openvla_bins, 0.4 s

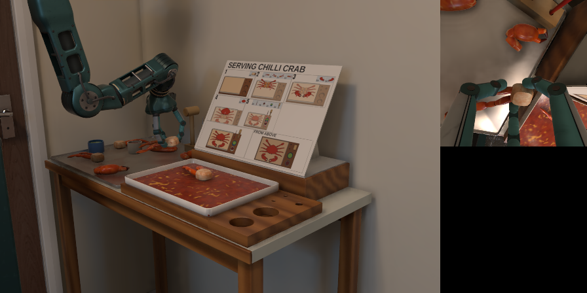R -164 -21 1480, 19 94 26, 63 9 -77, 37, tips 0 -22 151, 23 13 152, -27 16 152. Base. Camera 434, -2 -97 -25

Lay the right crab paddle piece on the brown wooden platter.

141 109 99 121 90 58 39 128 128 128 128 129 128 129 128 128 128 128 128
